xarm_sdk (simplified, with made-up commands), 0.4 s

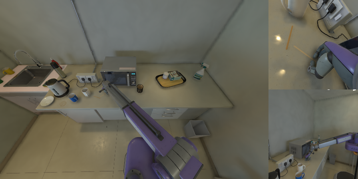R 649 563 -6, -13 -13 -98, 69 70 -18, 0, tips 18 34 104, 19 58 101, 6 36 86, -9 31 78, -18 32 70. Base. Camera 31 177 879, 62 5 -78, 8 -100 0
arm.set_servo_cartesian([648.8, 562.9, -6.1, -169.5, 0.1, 135.8])
arm.set_gripper_position(0)
arm.move_thumb(17.5, 34.1, 104.1)
arm.move_index(19.3, 58.0, 100.8)
arm.move_middle(6.4, 36.0, 86.3)
arm.move_ring(-8.6, 31.1, 78.3)
arm.move_little(-18.1, 32.0, 70.0)
base.move(0.0, 0.0, 0.0)

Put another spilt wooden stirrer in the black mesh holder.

arm.set_servo_cartesian([646.0, 561.4, -12.0, -169.0, 0.3, 136.0])
arm.move_thumb(17.5, 39.1, 104.1)
arm.move_index(19.8, 53.3, 102.8)
arm.move_middle(6.4, 36.1, 86.5)
arm.move_ring(-8.6, 31.0, 77.9)
arm.move_little(-17.9, 32.2, 70.6)
base.move(0.0, -0.2, 0.0)
